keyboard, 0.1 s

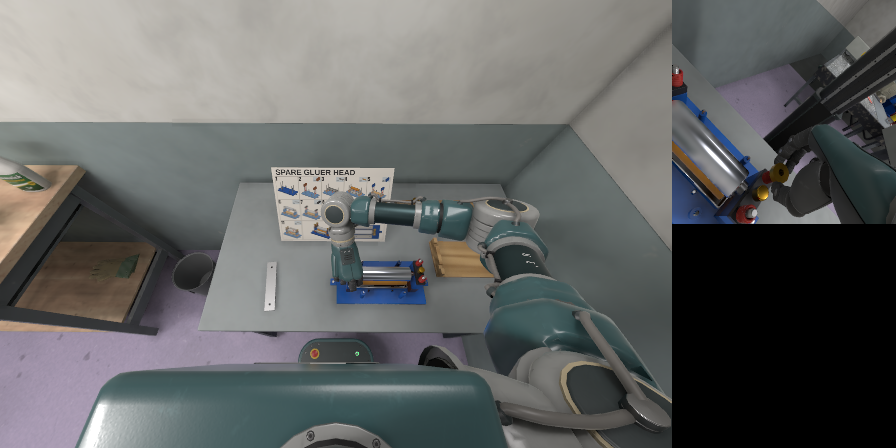R 44 633 197, 0 100 0, 22 0 -98, 16, tips 14 32 123, 24 64 125, 6 61 123, -10 40 63, -21 39 57. Base. Head 0 60. Camera 796, 0 86 50, 100 0 0

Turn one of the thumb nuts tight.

> d1 e12 x16 thumb 1 1 0 index 0 -3 -1
